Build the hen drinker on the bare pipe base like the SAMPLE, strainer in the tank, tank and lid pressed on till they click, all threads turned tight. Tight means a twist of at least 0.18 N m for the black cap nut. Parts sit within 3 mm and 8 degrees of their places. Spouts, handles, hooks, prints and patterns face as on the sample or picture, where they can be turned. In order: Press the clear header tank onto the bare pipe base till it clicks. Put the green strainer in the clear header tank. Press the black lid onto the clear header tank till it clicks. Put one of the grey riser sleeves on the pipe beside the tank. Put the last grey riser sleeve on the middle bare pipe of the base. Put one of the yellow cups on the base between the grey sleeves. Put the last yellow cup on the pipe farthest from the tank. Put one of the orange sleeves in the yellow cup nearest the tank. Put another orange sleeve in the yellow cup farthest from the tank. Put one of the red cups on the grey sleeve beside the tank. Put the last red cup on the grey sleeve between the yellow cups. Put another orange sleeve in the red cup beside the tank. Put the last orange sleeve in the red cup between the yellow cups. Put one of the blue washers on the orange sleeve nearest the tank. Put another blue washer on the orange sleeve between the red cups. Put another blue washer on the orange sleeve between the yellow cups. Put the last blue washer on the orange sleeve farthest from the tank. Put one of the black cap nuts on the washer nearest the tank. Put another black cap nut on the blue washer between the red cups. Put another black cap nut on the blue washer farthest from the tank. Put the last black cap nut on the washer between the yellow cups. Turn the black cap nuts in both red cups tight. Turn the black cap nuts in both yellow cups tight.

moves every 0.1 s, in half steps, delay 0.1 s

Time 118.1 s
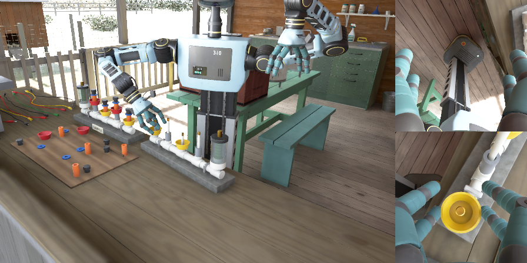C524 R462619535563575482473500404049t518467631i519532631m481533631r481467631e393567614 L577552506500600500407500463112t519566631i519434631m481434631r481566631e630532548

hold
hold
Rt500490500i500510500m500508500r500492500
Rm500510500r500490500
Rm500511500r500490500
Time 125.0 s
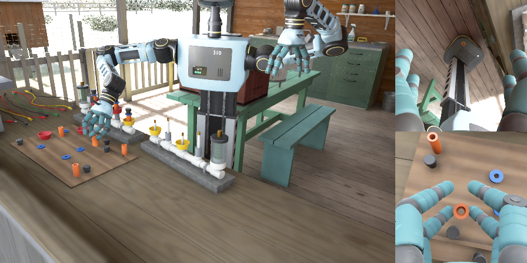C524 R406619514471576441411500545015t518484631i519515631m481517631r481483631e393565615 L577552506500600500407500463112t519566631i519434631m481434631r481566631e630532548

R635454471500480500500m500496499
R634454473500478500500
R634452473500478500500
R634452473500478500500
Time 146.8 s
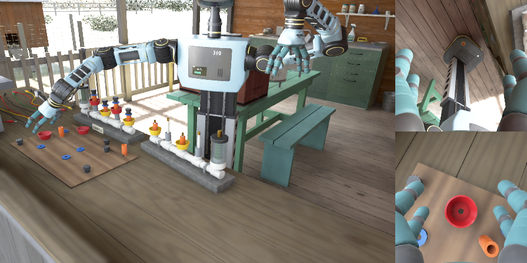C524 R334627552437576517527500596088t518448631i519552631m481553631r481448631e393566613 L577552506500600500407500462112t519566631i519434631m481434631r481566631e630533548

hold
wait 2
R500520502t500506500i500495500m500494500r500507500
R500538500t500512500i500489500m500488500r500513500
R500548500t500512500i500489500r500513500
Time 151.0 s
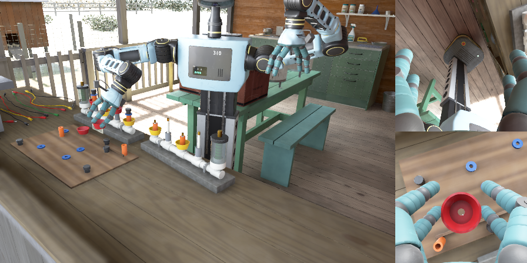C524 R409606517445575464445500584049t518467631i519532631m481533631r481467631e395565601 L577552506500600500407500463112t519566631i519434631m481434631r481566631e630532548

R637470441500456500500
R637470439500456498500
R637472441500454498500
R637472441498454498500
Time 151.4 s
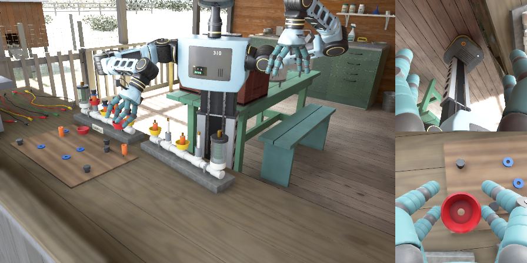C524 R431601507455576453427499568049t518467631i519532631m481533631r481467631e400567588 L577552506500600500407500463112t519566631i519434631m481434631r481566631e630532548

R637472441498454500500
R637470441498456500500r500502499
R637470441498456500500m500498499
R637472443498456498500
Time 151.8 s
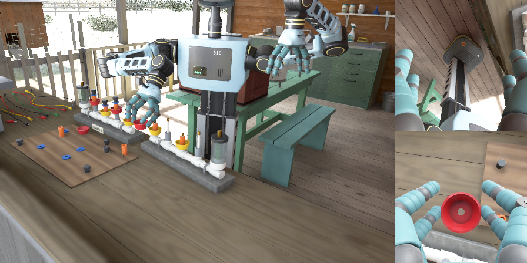C524 R453597497468576443413499548049t518467631i519532631m481533631r481467631e408567574 L577552506500600500407500463112t519566631i519434631m481434631r481566631e630532548

R637472443498454498500r500503500
R637472443498454498500
R637472441498454498500
R637474441498454498500m500498500
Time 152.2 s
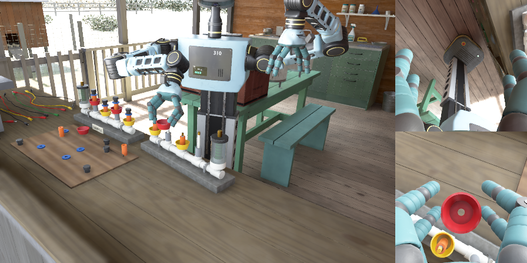C524 R476593488483576437403499526049t518467631i519532631m481533631r481467631e419565563 L577552506500600500407500463112t519566631i519434631m481434631r481566631e630532548

R635478442498456500500
R621486450498460500500
R601496458498466500500
R571506472498474498500
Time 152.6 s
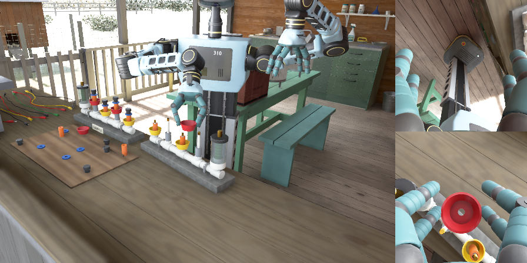C524 R497590479497576435400499503049t518467631i519532631m481533631r481467631e432562554 L577552506500600500407500463112t519566631i519434631m481434631r481566631e630532548

R543514482498484498500
R520512492498490498500
Rm500498500
Rm500498501
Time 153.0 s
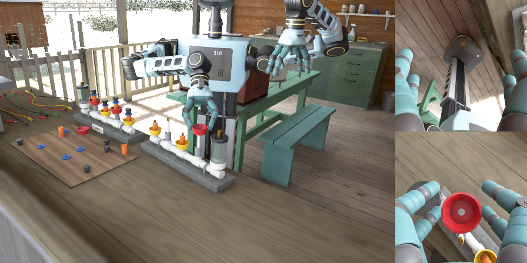C524 R505591475504576435400500494049t518467631i519532631m481533631r481467631e438563552 L577552506500600500407500463112t519566631i519434631m481434631r481566631e630532548

R500500502r500502501
hold
Rm500497500
Rr500502500
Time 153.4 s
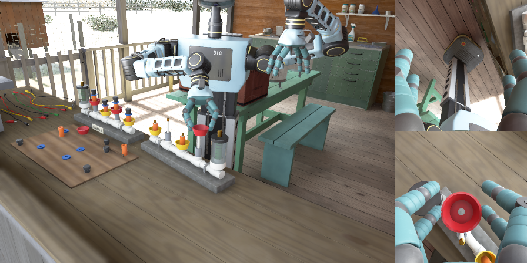C524 R505592475505576435400500493049t518467631i519532631m481533632r481467632e438563552 L577552506500600500407500463112t519566631i519434631m481434631r481566631e630532548

hold
R497498504r500502499
R495498503
Rm500497499
hold
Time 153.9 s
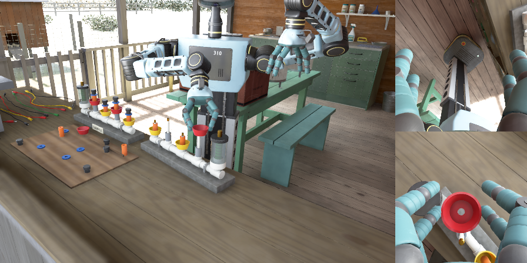C524 R505592475505576435400500493049t518467631i519532631m481533632r481467631e438563552 L577552506500600500407500462112t519566631i519434631m481434631r481566631e630532548

hold
R497500514
R497500526
R497502542
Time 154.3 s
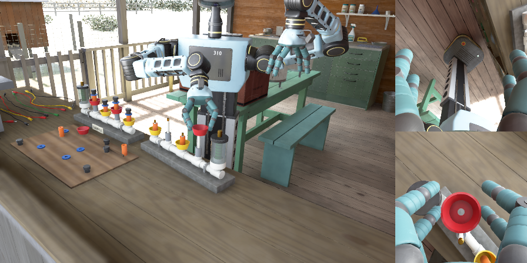C524 R505592476505575435400500493049t518467631i519532631m481532631r481467631e438563552 L577552506500600500407500463112t519566631i519434631m481434631r481566631e630532548

R497502554
R496504556m500498499r500503499
R496506550
R498508540
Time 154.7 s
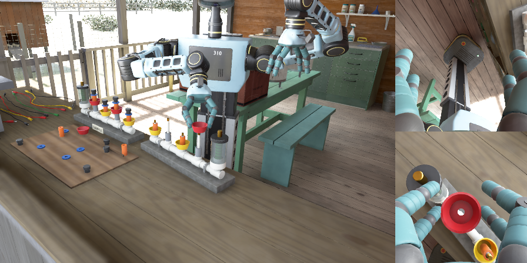C524 R504592483505575434400500493049t518467631i519532631m481533631r481467631e434564554 L577552506500600500407500463112t519566631i519434631m481434631r481566631e630532548

R498508528m500498500
R498512518
R498516510
R497520505r500502500
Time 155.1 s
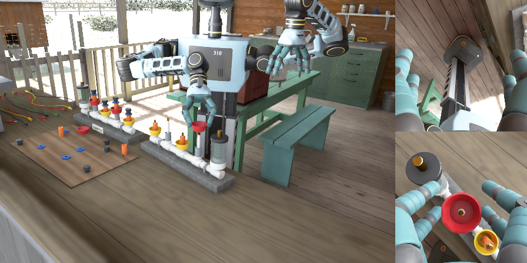C524 R504594488505575434400500493049t518467631i519532631m481533631r481467631e432565555 L577552506500600500407500462112t519566631i519434631m481434631r481566631e630532548

R499522504
R499528504
R499536504
R497548504
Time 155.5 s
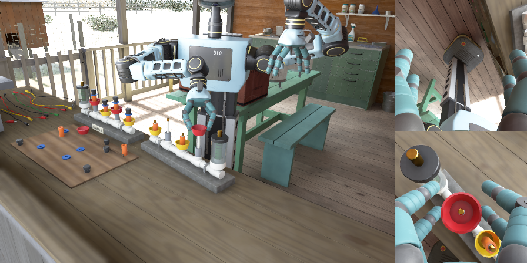C524 R504598488505575435400500493049t518467631i519532631m481533631r481467631e432566555 L577552506500600500407500462112t519566631i519434631m481434631r481566631e630532548

R497556504
R497552504
R499544504
R500532502m500498501r500502501
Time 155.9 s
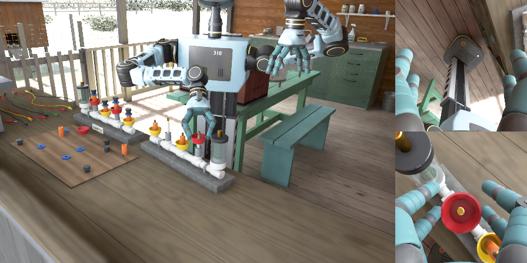C524 R504607488505575435400500493049t518467631i519532631m481533631r481467631e431571556 L577552506500600500407500462112t519566631i519434631m481434631r481566631e630532548

R500524502
R498516502
R499510504r500503500
hold
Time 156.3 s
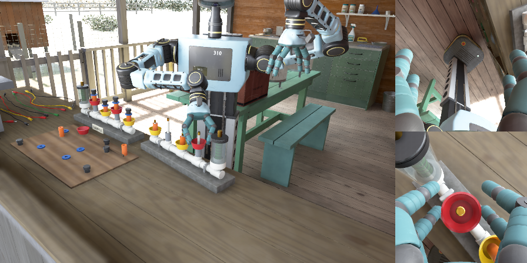C524 R504610488505576435400500493049t518467631i519532631m481533632r481467632e432572556 L577552506500600500407500463112t519566631i519434631m481434631r481566631e630532548

R499502504m500498499
hold
Rm500498499
Rr500502499
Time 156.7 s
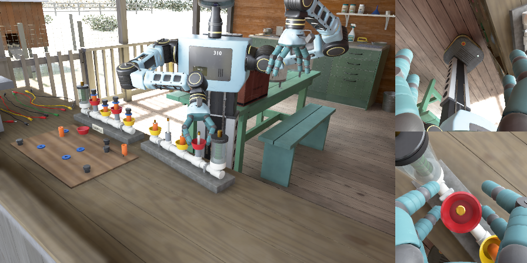C524 R504611488505576435400500493049t518467631i519532631m481533631r481468632e432572556 L577552506500600500407500462112t519566631i519434631m481434631r481566631e630532548

hold
Rt500494500i500506500m500504499r500496499
Rt500482501i500518500m500519500r500481500
Rt500482500i500519500m500523499r500476499
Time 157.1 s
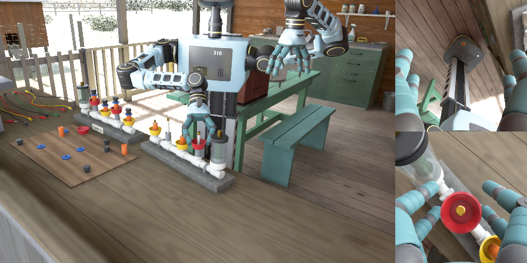C524 R504611488505576435400500493054t518464631i519535631m481534631r481466631e432572556 L577552506500600500407500462112t519566631i519434631m481434631r481566631e630532548

Rm500516500r500484500
Rm500507500
Rm500501500r500499500
R497496504500502500500
R494486507500504500500r500501500
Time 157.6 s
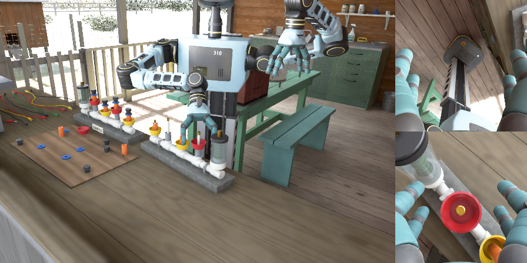C524 R504611488505576435400500493087t518448631i519551631m481553631r481447631e432572556 L577552506500600500407500463112t519566631i519434631m481434631r481566631e630532548

R491472514500508500500
R482448527500516500500
R472428537500524502500
R445422548500534502500
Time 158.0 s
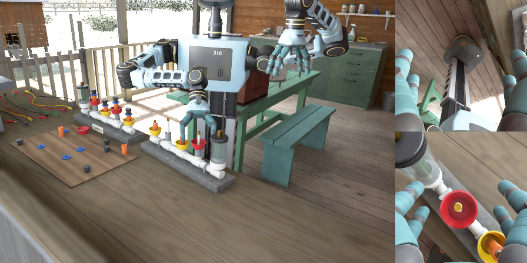C524 R503607489502576435400500497087t518448631i519552631m481552631r481448631e431571556 L577552506500600500407500462112t519566631i519434631m481434631r481566631e630532548

R418428552500542502500
R389450552500550500500
R372472547500554500500e444478533
R362494543500556500500e438474540
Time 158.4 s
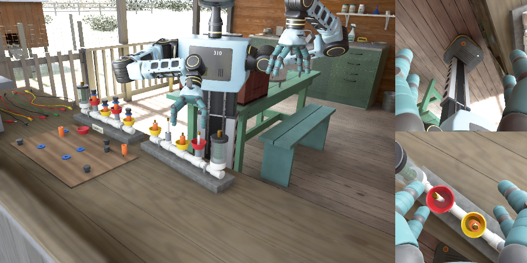C524 R492596496489575435401500517087t518448631i519552631m481552631r481448631e426567558 L577552506500600500407500463112t519566631i519434631m481434631r481566631e630532548

R359508538502558502500e440468543
R359518538502558502500e441470547
R359524538502558502500
R360530542500558502500e443486556
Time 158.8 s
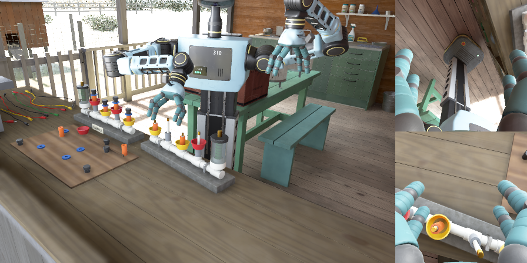C524 R470597502471575441411500545087t518448631i519552631m481552631r481448631e416562565 L577552506500600500407500463112t519566631i519434631m481434631r481566631e630532548

R360530546500558500500e447486558
R361532551500558500500e448490563
R364532555502558500500
R369532560502558500500
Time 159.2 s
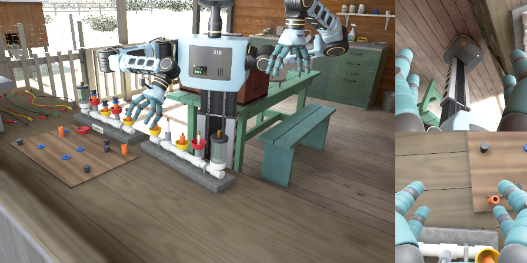C524 R448601509454575453429501570087t518448631i519552631m481552631r481448631e407560574 L577552506500600500407500462112t519566631i519434631m481434631r481566631e630532548

R370532565502558502500
R374532568502558502500
R375532572500558502500
R378532577500558502500
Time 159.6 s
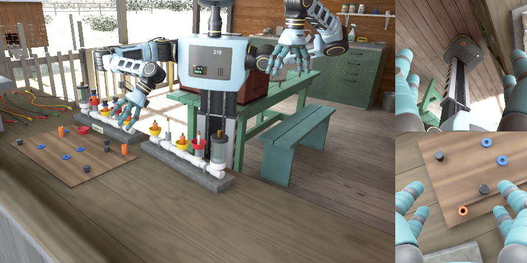C524 R427606518442576470454500589087t518448631i519552631m481552631r481448631e401561585 L577552506500600500407500463112t519566631i519434631m481434631r481566631e630532548

R381532581500560502500
R386534587502560500500
R389534589502562500500
R393534592502562500500
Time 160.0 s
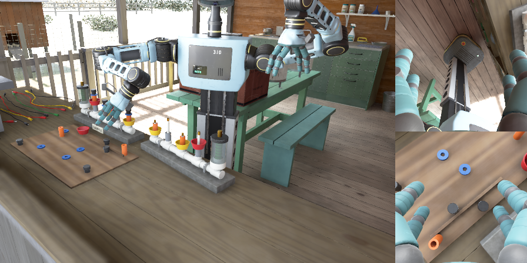C524 R408612530435576489484500599087t518448631i519552631m481552631r481448631e396563596 L577552506500600500407500462112t519566631i519434631m481434631r481566631e630532548

R394534594500562502500
R398534597500562502500
R403536600500562502500
R409536606500564500500
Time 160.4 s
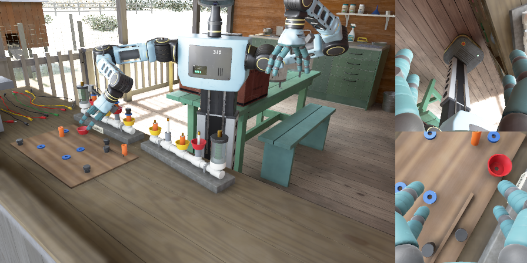C524 R391618545436576512518500598087t518448631i519552631m481552631r481448631e394563607 L577552506500600500407500462112t519566631i519434631m481434631r481566631e630532548

R412536606502564500500
R424532599502560500500
R440528583500550502500
R456520562500538502500
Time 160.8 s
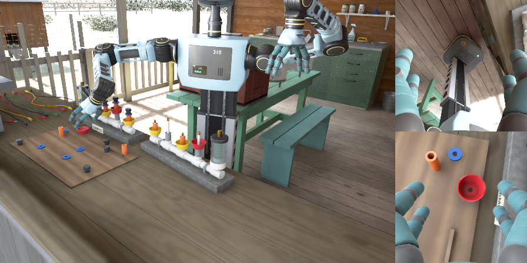C524 R376624561444576533550499586087t518448631i519552631m481552631r481448631e393562616 L577552506500600500407500462112t519566631i519434631m481434631r481566631e630532548

R470514545500526502500
R484508527500516500500
hold
hold
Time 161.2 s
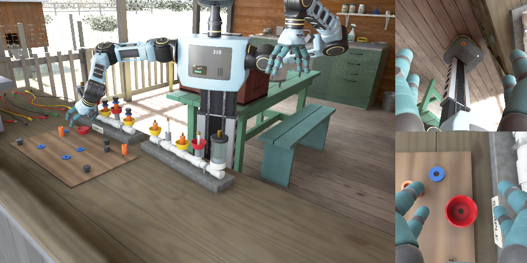C524 R370627570450576542565500576087t518448631i519552631m481552631r481448631e393562620 L577552506500600500407500462112t519566631i519434631m481434631r481566631e630532548

hold
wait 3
R504498501
hold
hold
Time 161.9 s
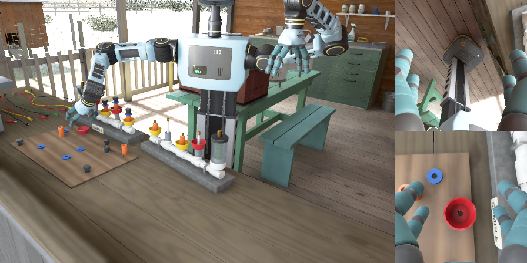C524 R370627570451576543566500575087t518448631i519552631m481552631r481448631e393562620 L577552506500600500407500463112t519566631i519434631m481434631r481566631e630532548

hold
hold
R502520500t500513500i500488500m500488500r500512500
R500540498
R500548498t500513500i500488500m500488500r500512500
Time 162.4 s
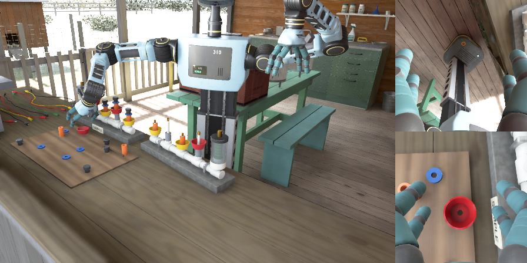C524 R370629570451576543566500575071t518457631i519545631m481545631r481455631e393563619 L577552506500600500407500463112t519566631i519434631m481434631r481566631e630532548

R500542498t500506500i500488500m500488500r500512500
R500528500t500505500i500495500m500495500r500505500
R502514500t500505500i500495500m500495500r500505500
Rt500502500
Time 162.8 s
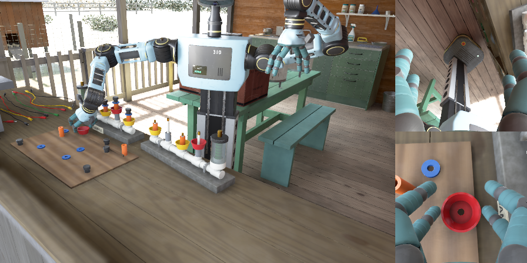C524 R370635570451576543566500575055t518465631i519536631m481536631r481464631e393564617 L577552506500600500407500463112t519566631i519434631m481434631r481566631e630532548

Rt500505500i500491499m500491499r500509499
Rt500502500i500497500m500497500r500503500
R500498502t500507500i500491499m500491499r500509499
R500490502t500499500i500502500m500499500r500501500
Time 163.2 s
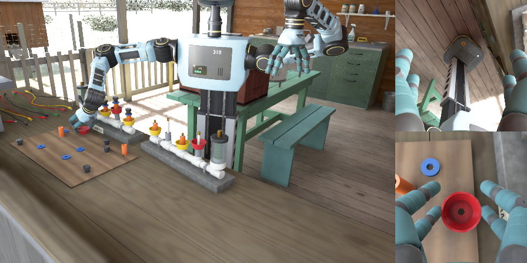C524 R370635570451576543566500575046t518468631i519531631m481533631r481467631e393564617 L577552506500600500407500463112t519566631i519434631m481434631r481566631e630532548

R500482502
R502470500
R502462500m500499500r500501500
R502464502
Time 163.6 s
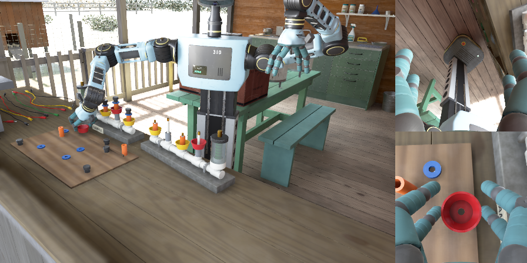C524 R370632570451576543566500575048t518467631i519532631m481534631r481467631e393564618 L577552506500600500407500462112t519566631i519434631m481434631r481566631e630532548

R502470502
R502480502
Rm500498500
hold
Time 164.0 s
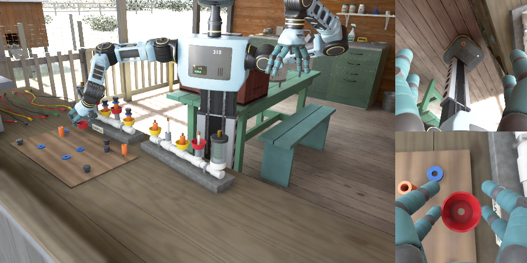C524 R370628570451576543566500575049t518467631i519532631m481534631r481466631e393563619 L577552506500600500407500463112t519566631i519434631m481434631r481566631e630532548

hold
Rr500502500
hold
R502498500
R507496495500494500500m500497499
R515490485500488500500r500502499
R527484471500476500500
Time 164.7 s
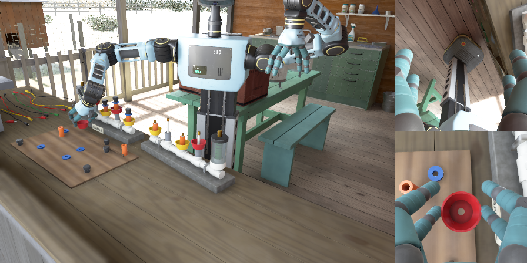C524 R371627569450576542565500576049t518467631i519532631m481533631r481466631e393562619 L577552506500600500407500463112t519566631i519434631m481434631r481566631e630532548

R540478457500466500500m500497500r500503499
R552472446500458500500
R562468437500452500500r500503500
R567464432500448500500e499494467
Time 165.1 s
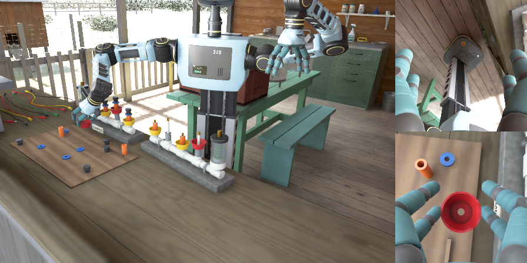C524 R378623561442576531547500588049t518467631i519532631m481533631r481467631e393563616 L577552506500600500407500462112t519566631i519434631m481434631r481566631e630532548

R570464429500448500500e500496463
R572464431500448500500r500503500
R573464434500448500500
R575464436500448500500
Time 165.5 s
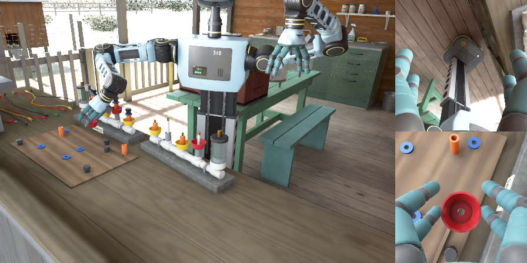C524 R389618549436575513520500598049t518467631i519532631m481533631r481467631e393562610 L577552506500600500407500462112t519566631i519434631m481434631r481566631e630532548

R577466436500448500500m500497500r500504500
R581466437500446500500
R580466439500446500500
R582466441498446500500
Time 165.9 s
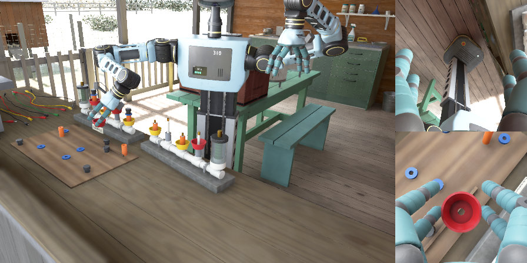C524 R400613540434575497495499600049t518467631i519532631m481533631r481467631e394562606 L577552506500600500407500463112t519566631i519434631m481434631r481566631e630532548

R583468444498448498500
R585466446500448498500
R586466449500448500500
R588466451500448500500e514486454
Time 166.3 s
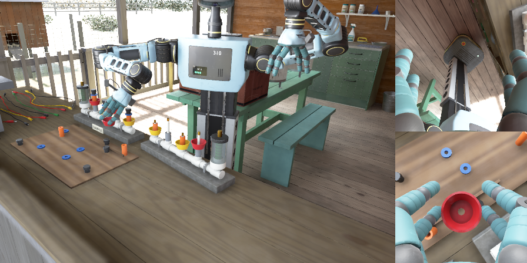C524 R413607530438575478466499594049t518467631i519532631m481533631r481467631e395562599 L577552506500600500407500463112t519566631i519434631m481434631r481566631e630532548

R589468453498448500500m500496500
R589466455498446498500
R591466458500446498500
R592466460500446498500
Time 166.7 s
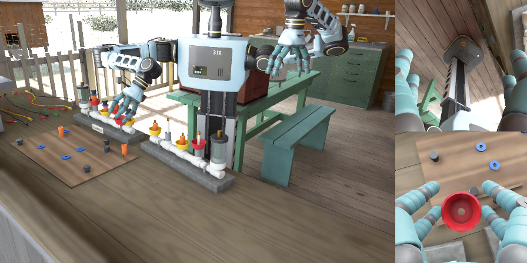C524 R428602522447575461441500581049t518467631i519532631m481533631r481467631e397560592 L577552506500600500407500463112t519566631i519434631m481434631r481566631e630532548

R594466462500448500500
R595466465498448500500
R595466465498448500500m500496499
R596466469500446498500
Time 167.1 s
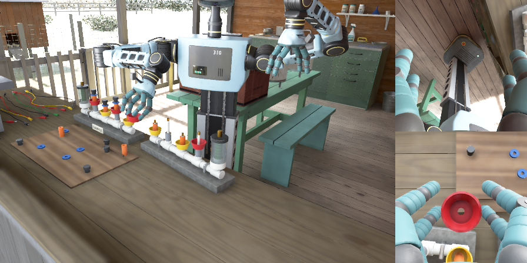C524 R443597515460575448420499560049t518467631i519532631m481533631r481467631e400558585 L577552506500600500407500463112t519566631i519434631m481434631r481566631e630532548

R598468471500446498500
R599468474498446498500e522484464
R597474475498448498500e524484464 Le500498502
R588482480498452498500
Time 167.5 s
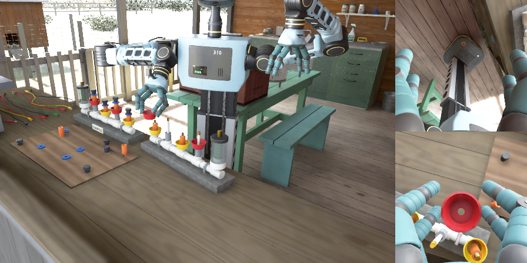C524 R461592510479576438405499532049t518467631i519532631m481533631r481467631e404556578 L577552506500600500407500462112t519566631i519434631m481434631r481566631e630532548

R575490485500460498500
R553500491500470498500
R534508495500480500500
R516510499498488500500
